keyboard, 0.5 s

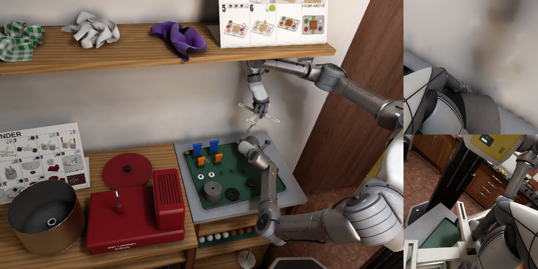R 326 812 1058, 2 100 -2, 35 -2 -94, 18, tips 15 28 133, 18 77 135, 7 48 68, -11 46 60. L 341 1046 1083, 47 57 67, 82 -1 -57, 97, tips 9 6 133, 25 -107 136, 7 -107 135, -11 -43 67. Base. Camera 1915, 5 67 74, 100 -7 0

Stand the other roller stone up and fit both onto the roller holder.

R> x15 L> a8 r15 s12 thumb 0 -2 0 index 0 -1 0 ring 0 0 2
